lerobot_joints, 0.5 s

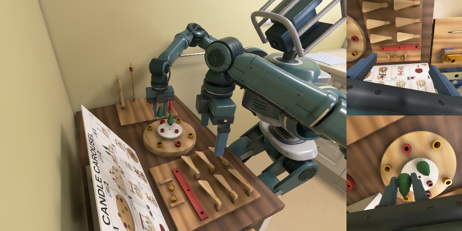R joints 117 14 -118 81 -60 76 -37, 504 -56 919, 0 -1 -100, -100 -6 0, 29. L joints 130 57 -101 103 -64 107 -132, 400 280 1063, 0 1 -100, 0 100 1, 110. Torso joints 287. Base. Camera 563 660 1388, -13 -82 -55, -99 15 2
{"right_j1.pos": 116.9, "right_j2.pos": 14.2, "right_j3.pos": -118.2, "right_j4.pos": 80.6, "right_j5.pos": -59.9, "right_j6.pos": 76.0, "right_j7.pos": -37.3, "right_grip.pos": 26, "left_j1.pos": 129.7, "left_j2.pos": 56.9, "left_j3.pos": -101.5, "left_j4.pos": 103.0, "left_j5.pos": -64.0, "left_j6.pos": 106.7, "left_j7.pos": -132.2, "left_grip.pos": 100, "t1.pos": 287.0, "forward.pos": 0.0, "left.pos": 0.0, "turn_left.pos": 0.0}

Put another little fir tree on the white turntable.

{"right_j1.pos": 114.2, "right_j2.pos": 7.9, "right_j3.pos": -118.1, "right_j4.pos": 77.1, "right_j5.pos": -59.8, "right_j6.pos": 74.0, "right_j7.pos": -28.8, "right_grip.pos": 21, "left_j1.pos": 129.7, "left_j2.pos": 57.0, "left_j3.pos": -101.5, "left_j4.pos": 103.1, "left_j5.pos": -64.0, "left_j6.pos": 106.7, "left_j7.pos": -132.3, "left_grip.pos": 100, "t1.pos": 287.0, "forward.pos": 0.0, "left.pos": -0.2, "turn_left.pos": 0.0}
